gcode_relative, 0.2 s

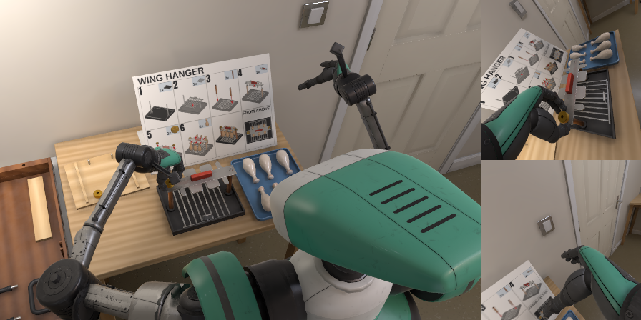R 595 -272 340, 66 40 -64, 51 -86 0, 96, tips 15 -12 123, 21 106 124, 4 106 125, -13 107 122, -28 104 102. L 520 157 133, 0 1 -100, -59 81 1, 25, tips 15 -26 125, 24 -66 125, 7 -67 125, -10 -40 59, -22 -42 54. Base. Camera -262 342 1166, 59 -29 -76, -36 -93 8

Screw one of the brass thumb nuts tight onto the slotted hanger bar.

T2 G91 G1 X-0.3 Y0.5 Z-0.1 A-0.1 B0.2 C22.5 S26.2
T2 M100 (index) 0.1 -1.0 -0.2
T2 M100 (middle) 0.0 -1.1 0.0
T2 M100 (ring) 0.0 -0.3 1.7
T2 M100 (little) 0.8 2.7 3.2
